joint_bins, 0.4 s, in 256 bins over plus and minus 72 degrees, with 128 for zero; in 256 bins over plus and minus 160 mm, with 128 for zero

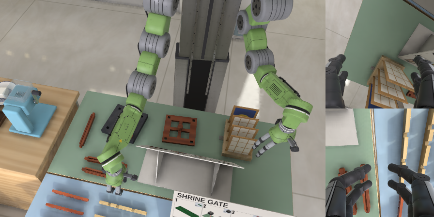R joints 15 27 18 39 148 101 143, 591 -326 866, -1 -1 -100, 99 -15 -1, 31, tips 18 -23 147, 18 24 146, -18 24 146, -18 -24 147. L joints 15 -34 81 62 127 139 -140, 431 295 1009, 0 -1 -100, 32 -95 1, 126, tips 18 74 147, 18 -74 147, -18 -74 147, -18 74 147. Torso joints 843. Base. Camera 1033 -102 2031, -59 -5 -80, -9 100 0

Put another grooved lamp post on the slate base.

127 132 125 125 129 126 130 63 128 128 128 128 128 128 128 128 128 128 128 128 128 132 126 125 129 127 128 255 128 128 128 128 128 128 128 128 128 128 128 128 128 127 127 128
